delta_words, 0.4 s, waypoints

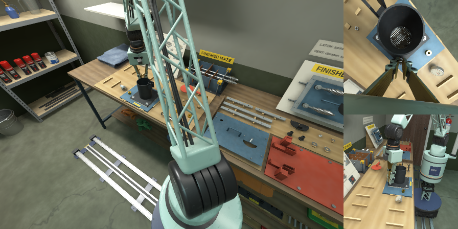R -198 608 846, 1 100 0, -100 1 -8, 11. Base. Camera 678, 0 74 67, 100 0 0

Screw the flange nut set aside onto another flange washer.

R down 1 away 1 tipaway 0 close 11 B500500500
